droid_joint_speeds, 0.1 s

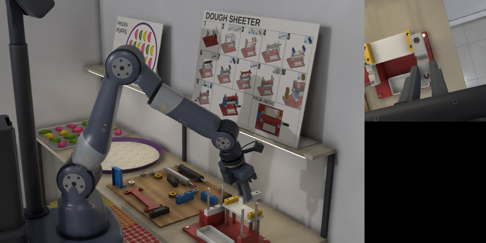R joints 30 29 91 19 44 -52, 510 -196 1001, 36 6 -93, 17 -98 0, 17. Torso joints 514. Base. Camera -227 -1352 1669, 40 87 -31, 91 -42 0

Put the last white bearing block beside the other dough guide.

[0.00, 0.04, 0.04, 0.03, -0.08, -0.04, 0.92, 0.000, 0.000, 0.000, 0.00]
